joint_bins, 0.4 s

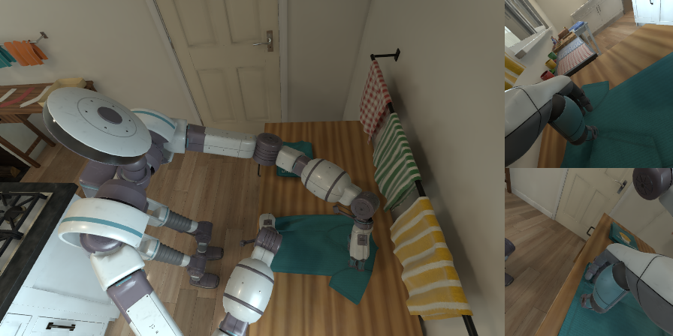R joints 83 47 -77 121 78 -56 -24, 516 -16 808, -1 0 -100, -1 100 0, 36, tips 21 30 153, 30 86 154, 5 87 155. L joints 96 10 -69 52 94 -67 -58, 868 -106 829, 1 0 -100, 0 100 0, 36, tips 22 -30 153, 30 -86 155, 6 -86 155. Torso joints 434. Base. Camera 610 -421 1886, -14 57 -81, 99 8 -12

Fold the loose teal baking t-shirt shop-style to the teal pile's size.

127 137 131 129 135 129 119 78 128 128 128 128 128 128 128 127 127 131 138 131 147 127 122 140 77 128 128 128 128 128 128 128 128 128 128 128 128 128
